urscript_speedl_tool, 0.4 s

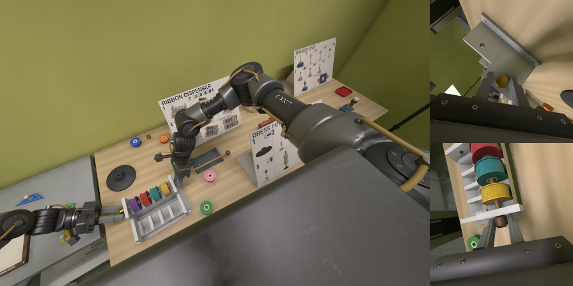R -163 643 235, -23 89 -40, -47 26 84, 26. L -374 650 109, 86 46 20, -44 48 76, 34. Base. Camera 737, 0 83 56, 100 0 0

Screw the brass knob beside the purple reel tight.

speedl(in_tool([0.000, 0.000, 0.000, 0.00, 0.00, 0.00]), a=5) # right
rq_move(227) # right
speedl(in_tool([-0.002, 0.001, 0.000, 0.29, -0.01, -0.49]), a=5) # left
rq_move(227) # left
set_base([0.000, 0.000, 0.000])
